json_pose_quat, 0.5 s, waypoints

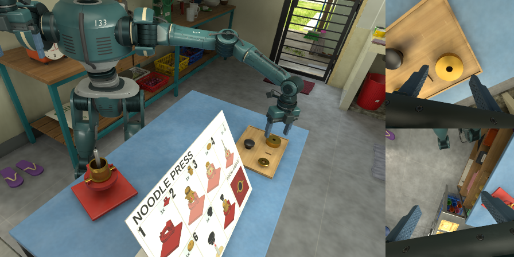R 327 -133 349, 0 0 -100, 0 100 0, 110. L 324 744 62, 0 1 -100, -22 98 1, 75. Base. Camera 1084 329 662, -79 8 -61, 5 100 7
{"right": {"position": [0.327, -0.133, 0.349], "rotation": [0.000, 0.000, 1.000, 0.001], "gripper": 0.110}, "left": {"position": [0.324, 0.744, 0.062], "rotation": [0.002, -0.110, 0.994, 0.003], "gripper": 0.075}, "base": [0.000, 0.000, 0.000]}

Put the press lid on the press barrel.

{"right": {"position": [0.326, -0.133, 0.349]}, "left": {"position": [0.326, 0.744, 0.028], "rotation": [0.001, -0.113, 0.994, 0.003]}}
